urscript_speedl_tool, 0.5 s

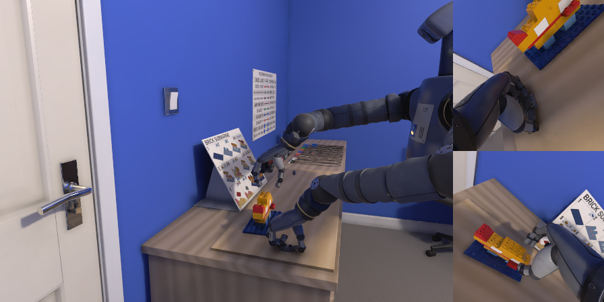R 136 299 1013, 0 100 1, -96 0 29, 44, tips 15 18 124, 24 76 125, 7 76 125, -10 41 66, -22 39 59. L 156 435 815, 0 100 0, 89 0 -46, 19, tips 16 -19 107, 18 -63 108, 6 -44 74, -10 -40 66, -22 -39 60. Base. Camera 440, 0 18 98, 100 1 0

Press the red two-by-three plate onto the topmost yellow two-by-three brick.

speedl(in_tool([0.000, 0.000, 0.000, 0.00, 0.00, 0.00]), a=5) # right
rq_move(139) # right
set_thumb([0.000, -0.002, 0.001]) # right
set_index([0.000, 0.003, 0.001]) # right
set_middle([-0.001, -0.003, -0.001]) # right
set_ring([0.000, -0.002, 0.002]) # right
set_little([0.000, 0.000, 0.000]) # right
speedl(in_tool([0.000, 0.000, 0.000, 0.00, 0.00, 0.00]), a=5) # left
rq_move(250) # left
set_thumb([0.002, -0.024, -0.006]) # left
set_index([0.004, 0.017, -0.010]) # left
set_middle([0.001, 0.000, -0.011]) # left
set_ring([0.000, 0.000, -0.010]) # left
set_little([0.001, -0.002, -0.011]) # left
set_base([0.000, 0.000, 0.000])
